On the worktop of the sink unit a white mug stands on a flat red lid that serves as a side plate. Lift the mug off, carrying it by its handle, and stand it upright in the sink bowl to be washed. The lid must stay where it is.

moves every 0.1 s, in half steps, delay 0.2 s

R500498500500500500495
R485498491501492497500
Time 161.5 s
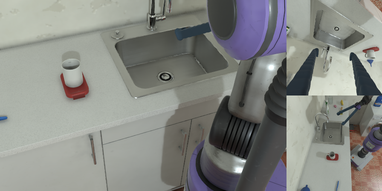C544 R557689553446555563426505433190e590534442

R460498478501480494487
R434496466502468492500
R417496458501458490481
R407498457503452489500
R406496462504448491475
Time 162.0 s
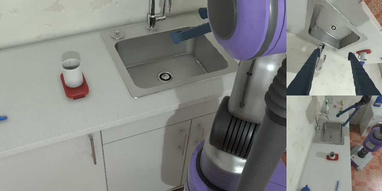C544 R544689547437559551443510419157e587533442

R405496470505446492500
R405496477506446491470
R405496484506448491500
R407496490507450493470
R408496496508450495500
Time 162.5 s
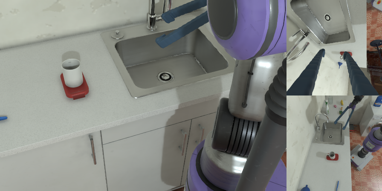C544 R520688540427564523484517403109e581535449

R407496499508450495475
R404498501508450495500
R403500507508450495484
R402502509510450496500
R402502509511452495495
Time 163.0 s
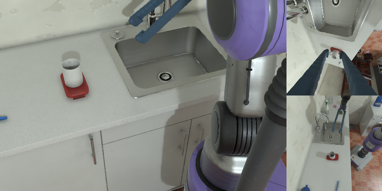C544 R494688539429570491533522408062e569541464

R402502509511452495500
R400502510513452494500
R401506512513454494500
R400506510515454493500
R404508508515454493500
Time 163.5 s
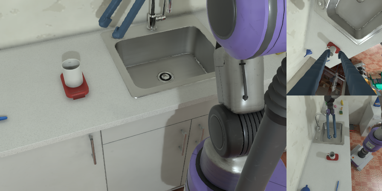C544 R467690542447578467574524437050e548554481

R405510507515454493500
R412514506515454490500
R418518504515454490500
R425524500513454490500
R434532496511454488500
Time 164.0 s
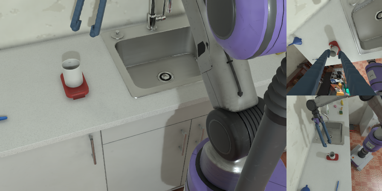C544 R441694544474587459596519480050e520572492

R445538492510456486500
R455544485508460486500
R471544483505466485500
R484542482501472487500
R493528485500482493500
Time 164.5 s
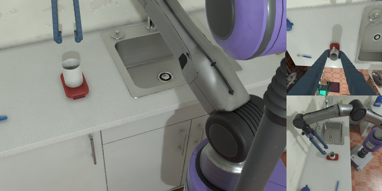C544 R425704542504593462597505523050e491598495

R499510494
hold
hold
hold
hold
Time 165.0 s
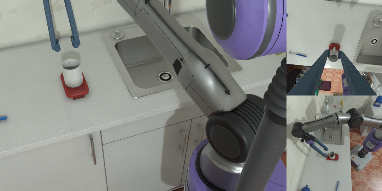C544 R423710539512592464594500533050e481609495

hold
R503494498
R503492498
hold
hold
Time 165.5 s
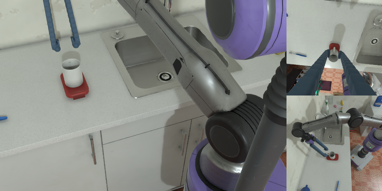C544 R424710539512592464594501533050e481609495

hold
R503520493496500498494
R505544490492500495488
R503560489490498495500
R502556492488498496494
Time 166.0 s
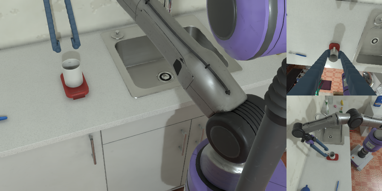C544 R424712538513592462594500533040e481610495

R503546493
R503538498
R502516496
hold
hold
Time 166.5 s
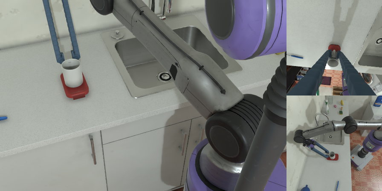C544 R424726537516589456594500534032e477626500

R502496499500500500468
hold
hold
R502496499
hold
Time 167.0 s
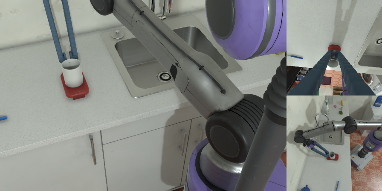C544 R424726537516589456594500534013e477626500

hold
R502480499
R502464499503500501500
R504448495504500502500
R506438494507500503500
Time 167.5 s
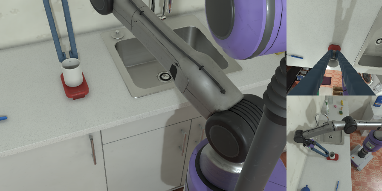C544 R424724538516589457594500534013e477626500

R504436495507500503500
R503442493506500501500
R504464495
hold
hold
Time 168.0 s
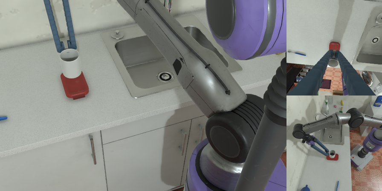C544 R424710536514592462594500534013e481608494

hold
R529492505
R556492514497498499500
R579490521
R589492525497496499500
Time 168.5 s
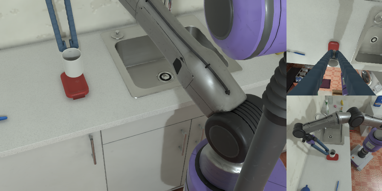C544 R428710537515591462594499534013e482607494

R597490527499494498500
R602492528499494498500
R605492529498494497500
R603490530498494497500
R603492530498492497500
